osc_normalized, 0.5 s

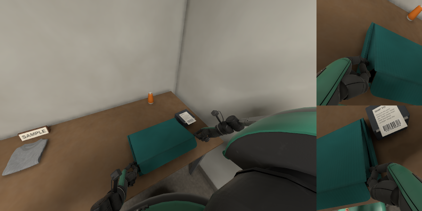R 270 -380 119, -14 82 -55, 74 -29 -61, 0, tips 28 81 91, 27 110 122, 5 40 64, -10 38 59, -22 38 55. L 265 -40 105, 2 -84 -54, -85 -30 43, 0, tips 28 -84 88, 29 -112 120, 6 -40 64, -10 -38 59, -22 -38 55. Base. Head -26 41. Camera 78 -37 688, 67 -33 -66, -43 -90 0

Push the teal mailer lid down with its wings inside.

[0.002, -0.020, -0.001, 0.000, 0.000, 0.000, 1.00, 0.000, 0.000, 0.000, 0.000, 0.000, 0.000, 0.000, 0.000, 0.000, 0.000, 0.000, 0.000, 0.000, 0.000, 0.000, -0.001, 0.031, 0.003, 0.000, 0.000, 0.000, 1.00, 0.000, 0.000, 0.000, 0.000, 0.000, 0.000, 0.000, 0.000, 0.000, 0.000, 0.000, 0.000, 0.000, 0.000, 0.000, 0.000, 0.000, 0.000, 0.000, 0.000]
